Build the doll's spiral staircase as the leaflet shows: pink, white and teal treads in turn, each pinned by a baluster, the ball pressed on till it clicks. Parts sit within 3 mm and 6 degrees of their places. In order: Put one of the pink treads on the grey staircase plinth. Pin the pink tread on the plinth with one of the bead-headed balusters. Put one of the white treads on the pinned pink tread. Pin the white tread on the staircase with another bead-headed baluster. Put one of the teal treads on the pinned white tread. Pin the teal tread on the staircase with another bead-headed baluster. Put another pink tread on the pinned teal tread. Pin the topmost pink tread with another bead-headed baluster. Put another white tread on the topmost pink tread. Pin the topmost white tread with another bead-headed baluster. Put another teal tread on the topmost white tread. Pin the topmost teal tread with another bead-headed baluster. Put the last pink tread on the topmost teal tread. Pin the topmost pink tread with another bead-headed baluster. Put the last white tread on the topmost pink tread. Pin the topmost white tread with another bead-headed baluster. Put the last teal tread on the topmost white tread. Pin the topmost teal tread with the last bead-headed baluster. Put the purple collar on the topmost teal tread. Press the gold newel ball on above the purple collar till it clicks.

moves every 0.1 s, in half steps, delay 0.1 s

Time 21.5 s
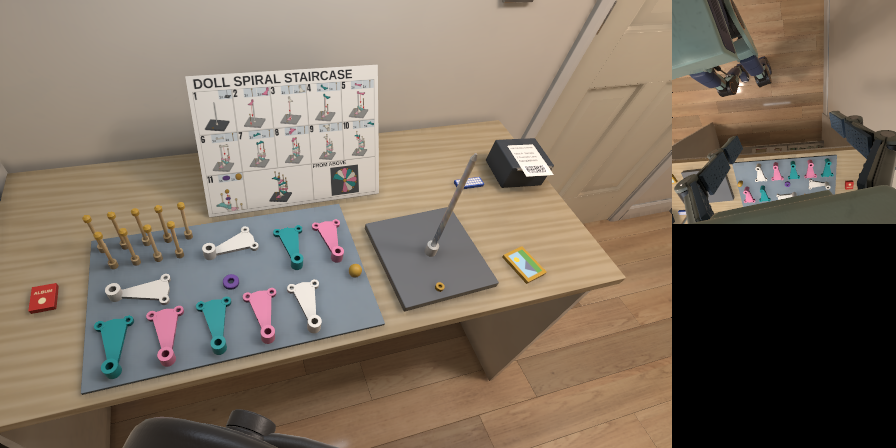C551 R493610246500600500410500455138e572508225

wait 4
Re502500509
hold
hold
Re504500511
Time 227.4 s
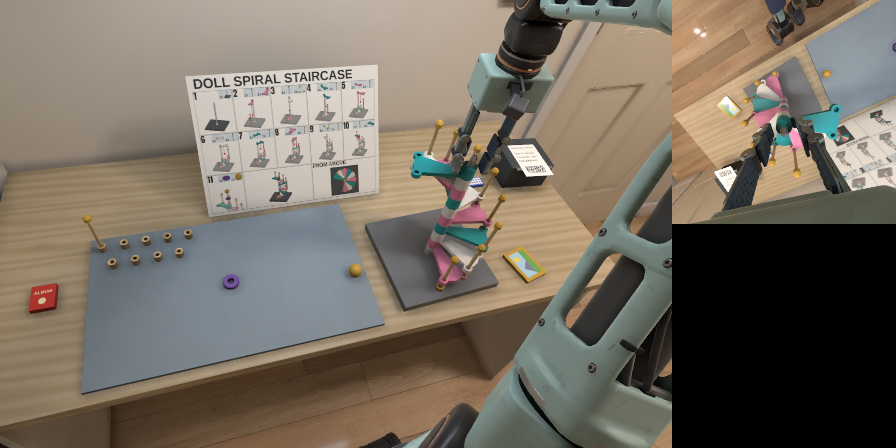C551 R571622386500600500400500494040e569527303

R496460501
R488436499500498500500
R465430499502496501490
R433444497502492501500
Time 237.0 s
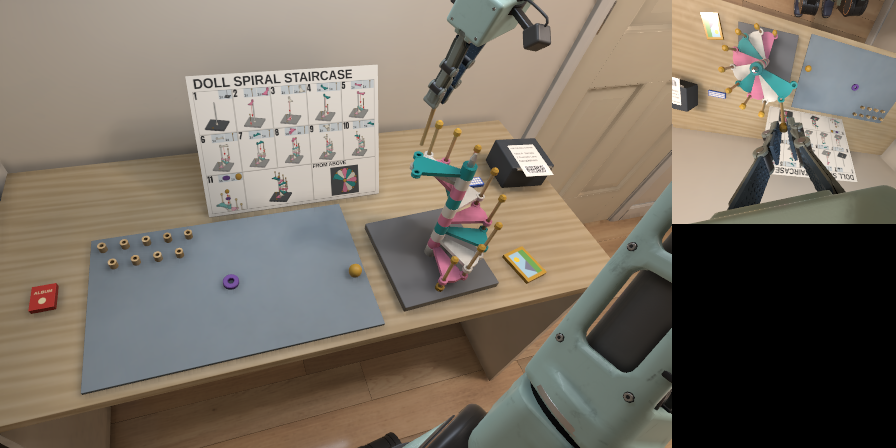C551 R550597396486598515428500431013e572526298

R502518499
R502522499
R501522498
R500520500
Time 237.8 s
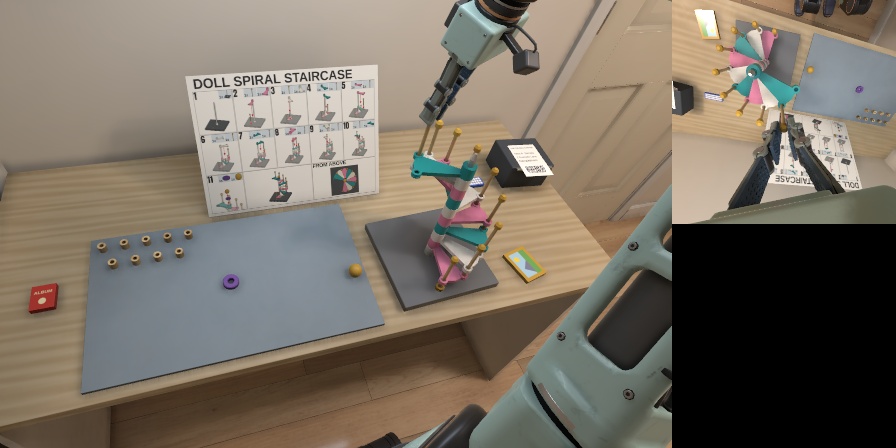C551 R551605395486598515428500431013e574527299

R500520500
R500516500
R501512498
R500506500
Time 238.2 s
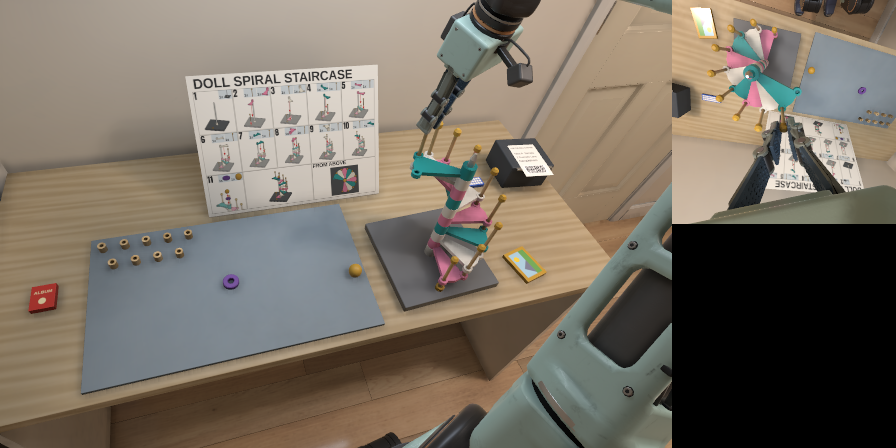C551 R551610395486598515428500431013e574528300

hold
R500500500
hold
hold
hold
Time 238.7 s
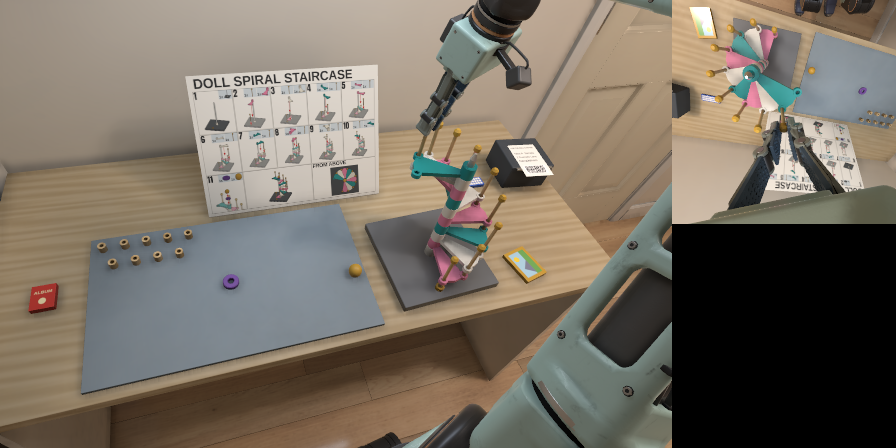C551 R551610395486598515428500431013e574528300

R500500500500500500515
hold
hold
hold
hold
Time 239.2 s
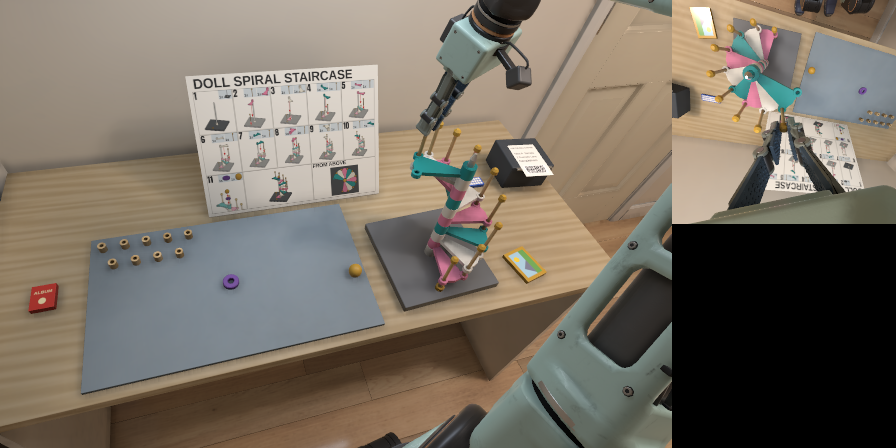C551 R551610395486598515428500431015e574528300

hold
hold
R500490500
R500478500500500500520
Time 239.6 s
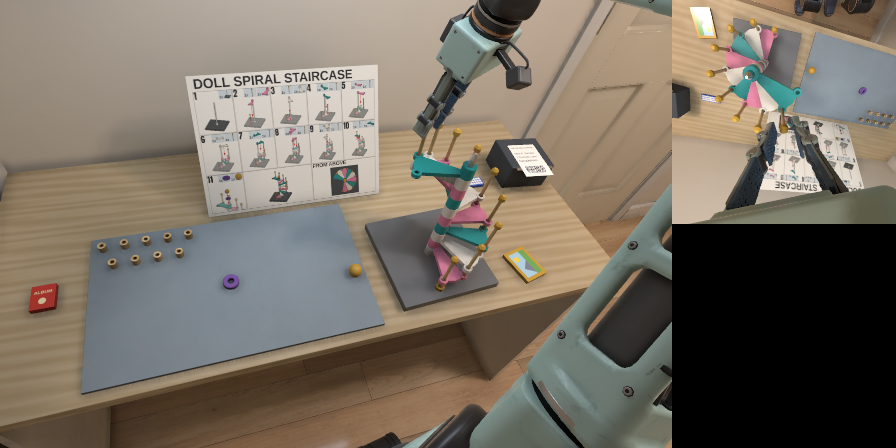C551 R551610395486598515428500431028e574528300

R489464495498500499500
R473454491497500497500
R441462480494498492500e468484502
R412484467488498489500
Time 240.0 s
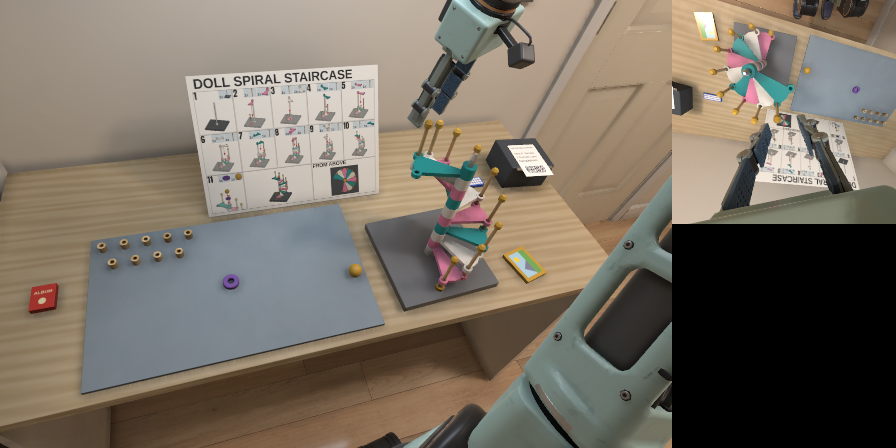C551 R547601394487598514428500431048e572525299

R397508461487500488500
R391524459487498488500
R393538458490498491500
R397550459492498492500e462504525
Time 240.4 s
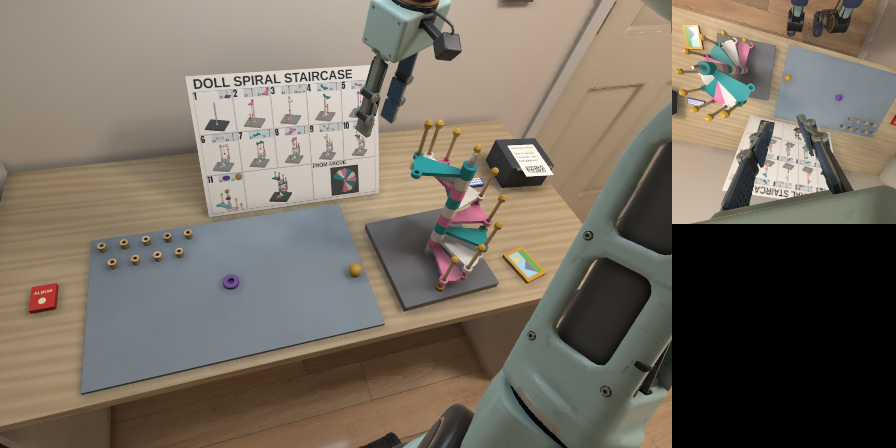C551 R526603386495600505429500430048e561523302

R401556460495498495500e468510529
R401558460496498499500
R403560458498498499500
R405562461
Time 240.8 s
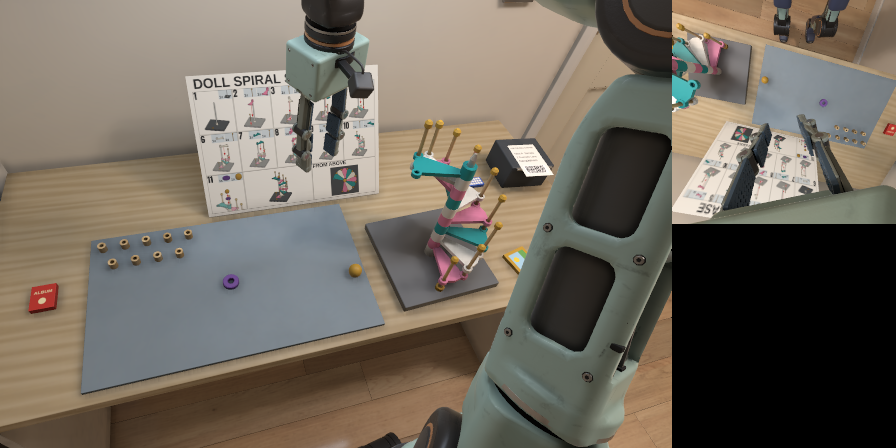C551 R501617376500600500430500429048e552524307

R407570461499498502500
R413576463e463524540
R420584465499498502500e462530544
R426590468e456534542
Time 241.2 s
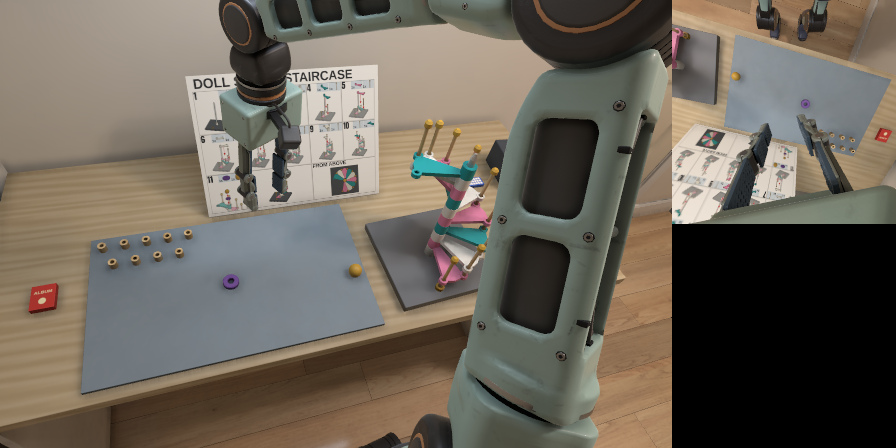C551 R481633368500600500430500428048e543528315

R437598471e454540542
R450602479e456546542
R465606485e460550541
R476610490499498502500e463552540
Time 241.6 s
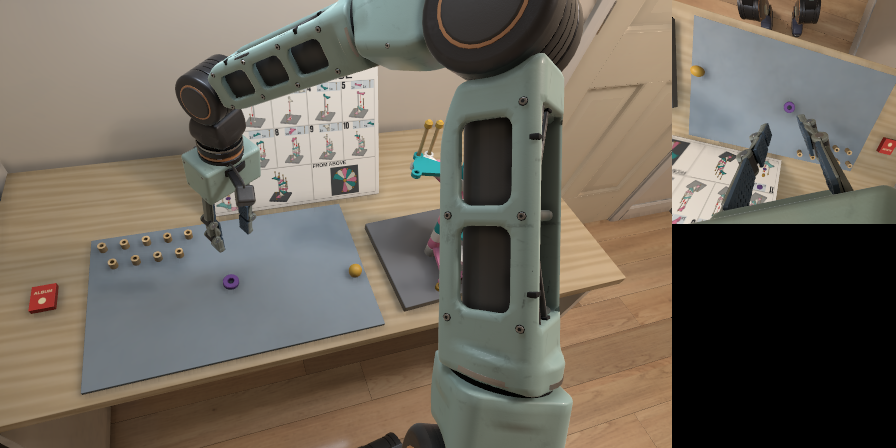C551 R468655363500600500431500428048e532537325

R487594493e471546534
R495570497502500501500e481534524
R500546500e488522513
R502524501
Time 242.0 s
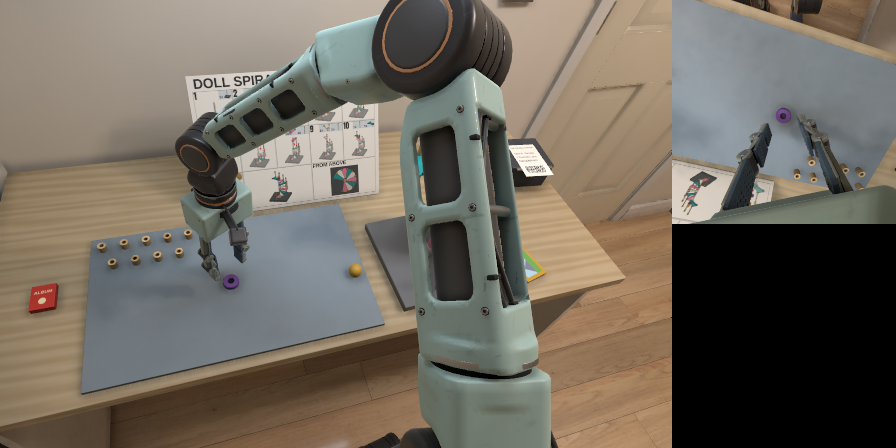C551 R465674362500600500431500427048e525547332

R502510501
hold
hold
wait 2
R500512500
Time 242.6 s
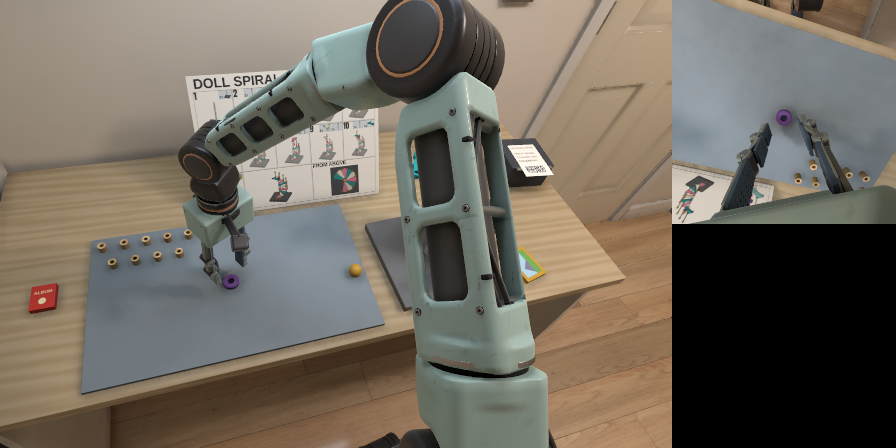C551 R466676362500600500431500427048e524549333

R500526500
R498538499
R499542498
R501534498
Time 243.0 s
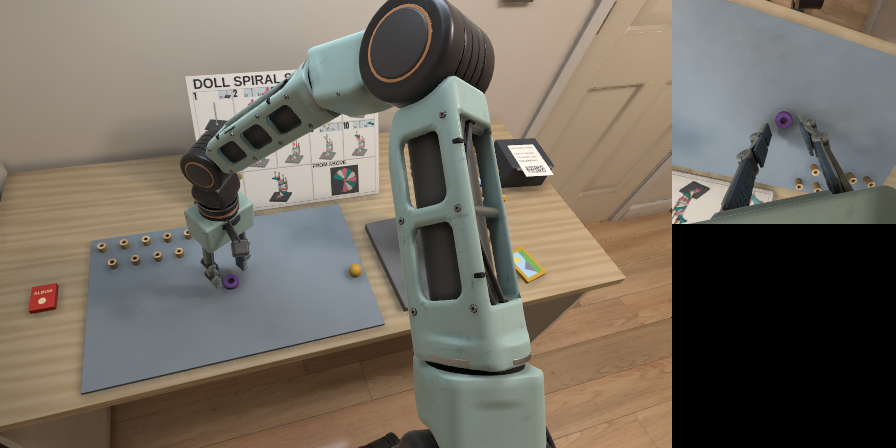C551 R465681362500600500431500427048e523552335

R500518500
hold
R500502500
hold
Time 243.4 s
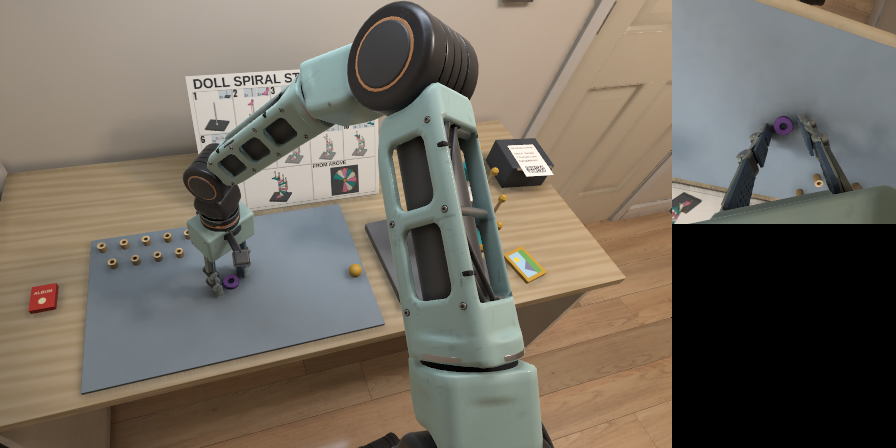C551 R466686362500600500431500427048e521555336

R500500500500500500478
hold
hold
hold
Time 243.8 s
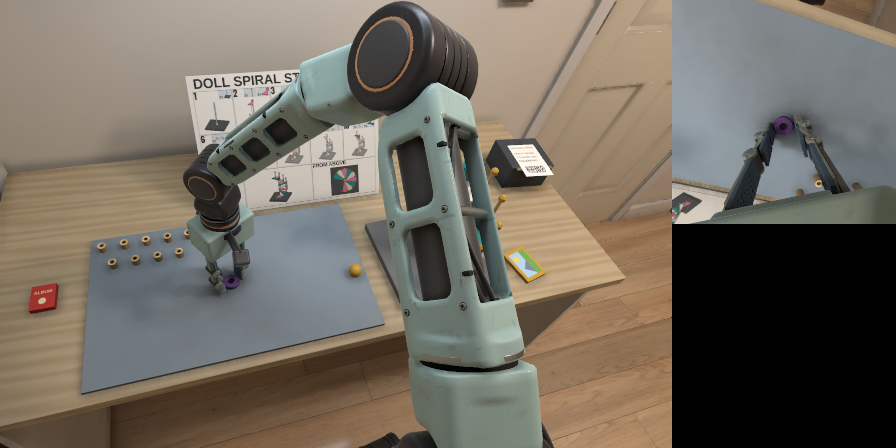C551 R466686362500600500431500427035e521555336

hold
hold
R500500500500500500494
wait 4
R500486500
R504468501
R519442505
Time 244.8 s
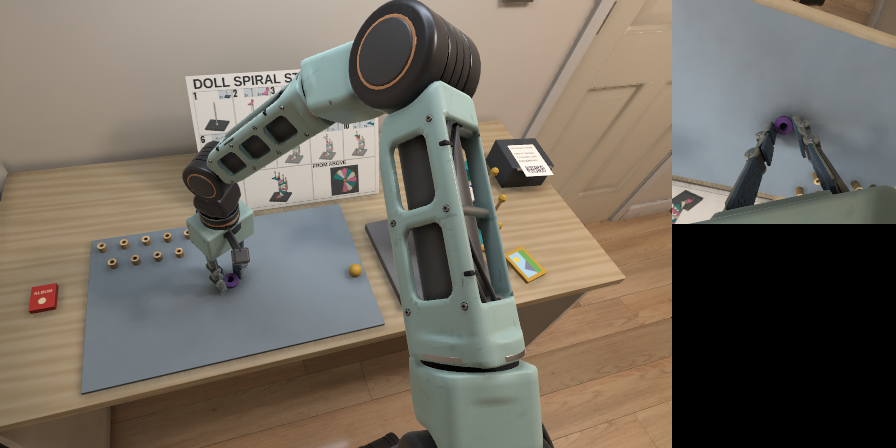C551 R466684362500600500431500427031e521554335

R538422512500502500500e554452477
R556406517499506502500
R572402519498506499500
R579402521498506499500
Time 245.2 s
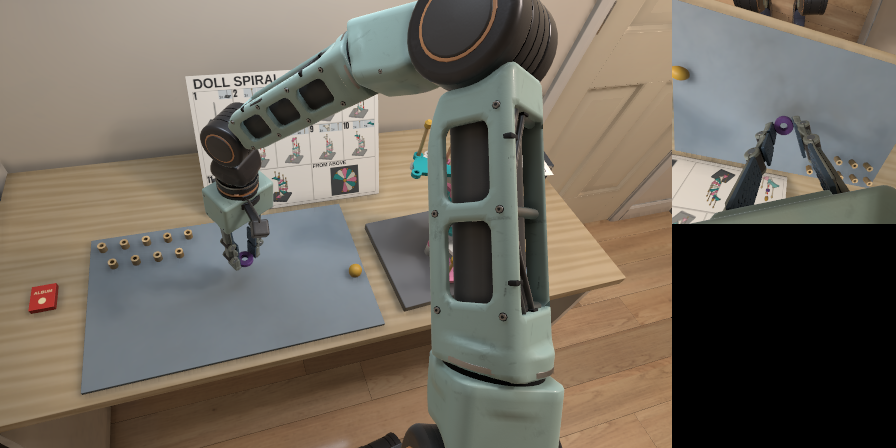C551 R473669364499600501430500429031e532543330

R583406524498506499500
R587410523498506499500e563458450
R591414524499506498500e559464449
R597418525499506498500
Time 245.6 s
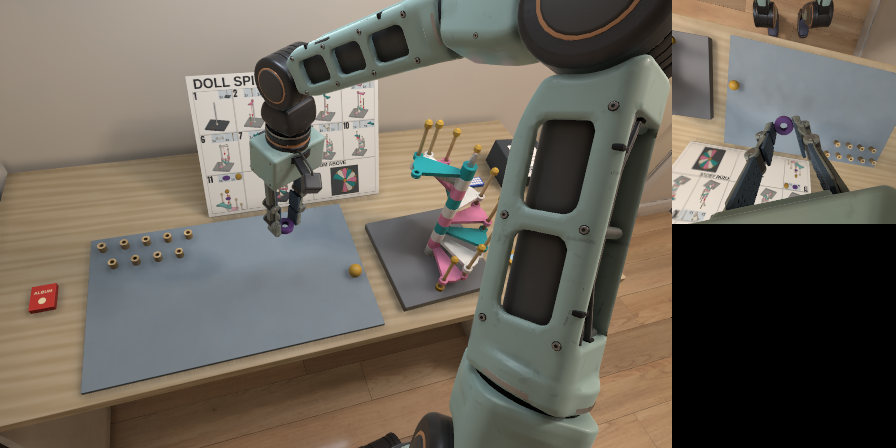C551 R494645369499600501426500432031e546531318

R599422526498506499500
R602424529498508499500
R604426529500508500500
R604426529501506498500
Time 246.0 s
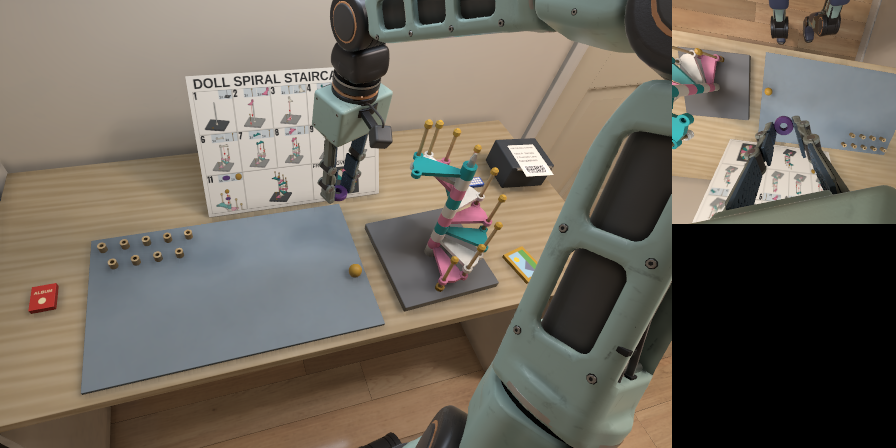C551 R516628374499600500423500436031e556524306

R606428528499506498500e530494471
R608434528499506498500e534500480
R612442529500506500500
R614452530500508500500
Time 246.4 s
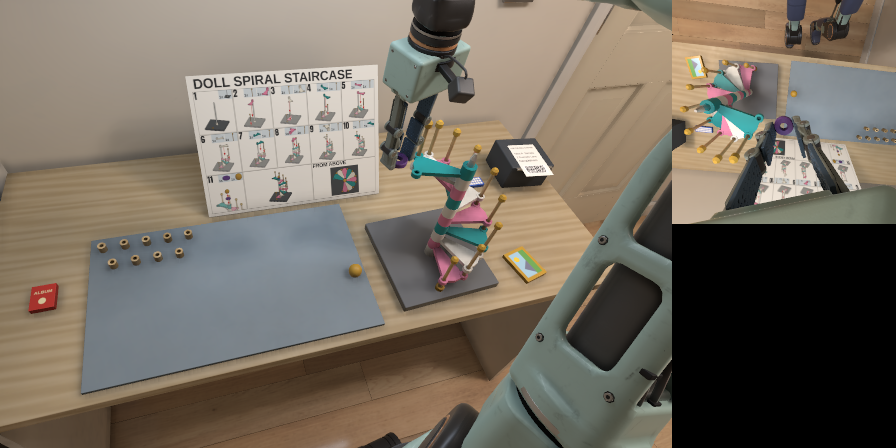C551 R540612380500600500420500440031e563522299

R608464528499508498500
R592478526
R572490519501504498500
R541500511
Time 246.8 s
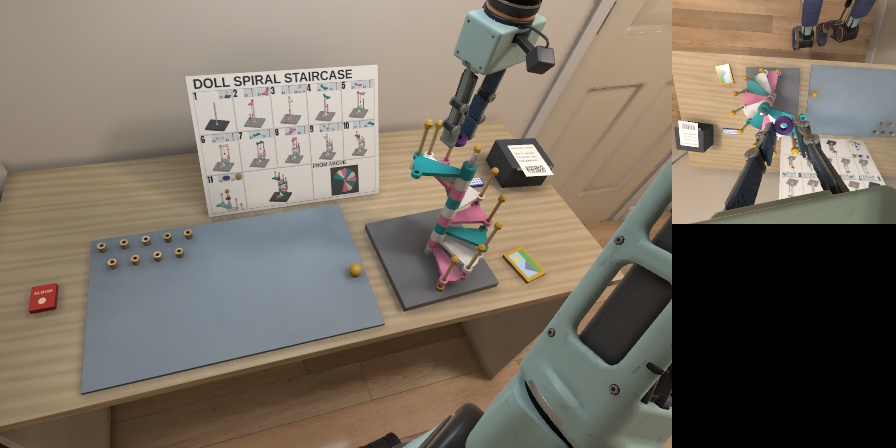C551 R562605385499600500418499443031e569524299

R517504505
R505506503
hold
hold
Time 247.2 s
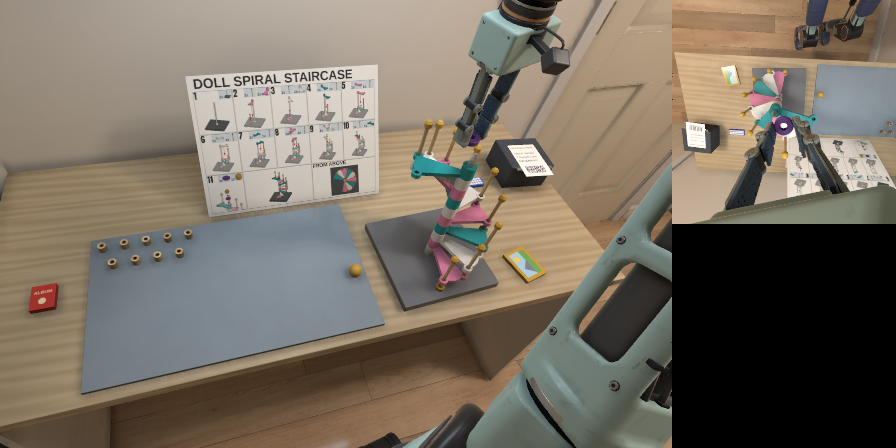C551 R566606386500600500417500444031e571526300

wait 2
R511506499e513506499
R521512497
R525520498
R521524497
